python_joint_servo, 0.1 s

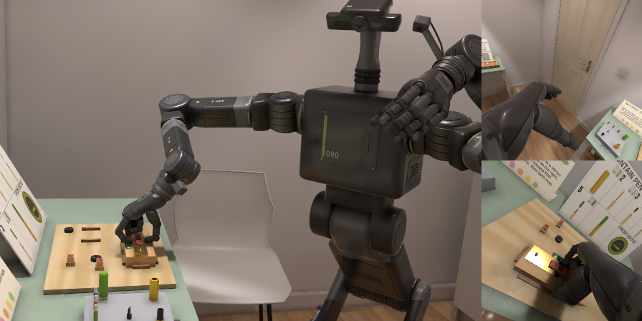R joints 77 73 -98 119 35 -75 100, 429 -378 817, 0 0 -100, 77 -63 0, 15, tips 17 26 107, 17 67 108, 6 45 63, -10 43 56, -22 42 51. L joints 76 58 -27 125 64 -91 95, 468 225 1211, 43 -60 -68, -86 -50 -10, 96, tips 15 12 123, 21 -106 124, 4 -106 125, -13 -107 122, -28 -104 102. Torso joints 268. Camera 1345 562 1320, -80 -56 -21, -59 81 7
right.servo_j([1.347, 1.266, -1.708, 2.083, 0.618, -1.313, 1.747])
right.gripper.move(0.015)
right.move_thumb(0.017, 0.026, 0.107)
right.move_index(0.017, 0.067, 0.108)
right.move_middle(0.006, 0.045, 0.063)
right.move_ring(-0.010, 0.043, 0.056)
right.move_little(-0.022, 0.042, 0.051)
left.servo_j([1.320, 1.010, -0.466, 2.187, 1.124, -1.587, 1.653])
left.gripper.move(0.096)
left.move_thumb(0.015, 0.012, 0.123)
left.move_index(0.021, -0.106, 0.124)
left.move_middle(0.004, -0.106, 0.125)
left.move_ring(-0.013, -0.107, 0.122)
left.move_little(-0.028, -0.104, 0.102)
torso.move(0.268)

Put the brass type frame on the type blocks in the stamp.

right.servo_j([1.346, 1.265, -1.708, 2.082, 0.617, -1.314, 1.748])
right.gripper.move(0.000)
right.move_thumb(0.018, 0.028, 0.106)
right.move_index(0.017, 0.065, 0.107)
right.move_middle(0.006, 0.045, 0.062)
right.move_ring(-0.010, 0.044, 0.056)
right.move_little(-0.021, 0.041, 0.052)
